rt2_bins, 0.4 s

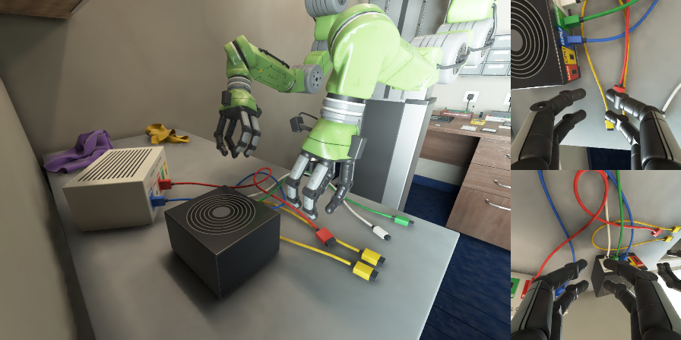R 577 -107 133, 40 34 -85, -22 94 27, 22, tips 18 -19 146, 18 19 147, -18 19 146, -18 -19 147. L 601 137 100, 15 -9 -98, -98 12 -16, 28, tips 19 22 147, 18 -22 146, -18 -22 146, -18 22 147. Base. Camera 913 319 325, -62 -66 -41, -72 69 -2

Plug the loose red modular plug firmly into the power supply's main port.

0 128 99 135 153 128 145 210 128 128 128 128 128 128 128 128 128 128 128 128 107 154 105 166 148 99 198 128 128 128 128 128 128 128 128 128 128 128 128 128 128 128
